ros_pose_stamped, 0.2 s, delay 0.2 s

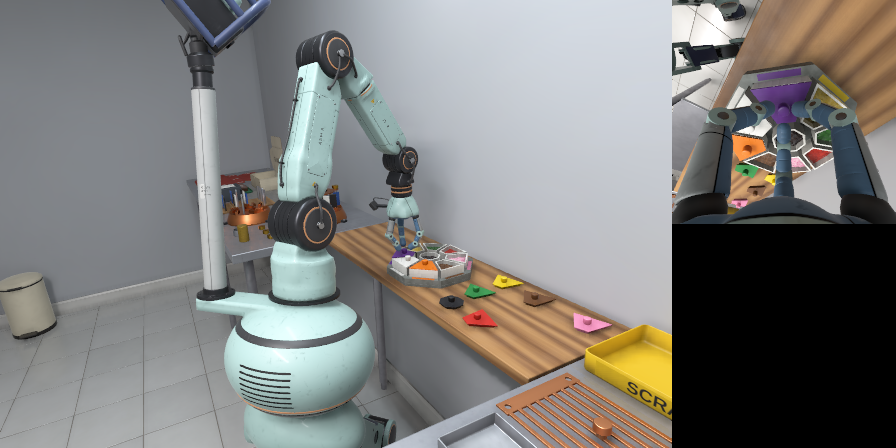R 290 -157 74, 1 0 -100, 78 -62 1, 23, tips 0 -20 146, 16 10 145, -17 10 145. Camera -854 -420 512, 88 36 -29, 36 -93 -9
pose: {position: {x: 0.2899, y: -0.1569, z: 0.0741}, orientation: {x: 0.900, y: 0.436, z: 0.003, w: 0.003}}
gripper: {position: 0.0234}
thumb: {thumb_x: 0.0000, thumb_y: -0.0204, thumb_z: 0.1458}
index: {index_x: 0.0165, index_y: 0.0095, index_z: 0.1452}
middle: {middle_x: -0.0171, middle_y: 0.0097, middle_z: 0.1452}

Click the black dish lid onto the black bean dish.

pose: {position: {x: 0.2650, y: -0.1767, z: 0.0892}, orientation: {x: 0.895, y: 0.447, z: 0.002, w: 0.004}}
gripper: {position: 0.0288}
thumb: {thumb_x: 0.0000, thumb_y: -0.0220, thumb_z: 0.1461}
index: {index_x: 0.0193, index_y: 0.0108, index_z: 0.1458}
middle: {middle_x: -0.0191, middle_y: 0.0109, middle_z: 0.1459}
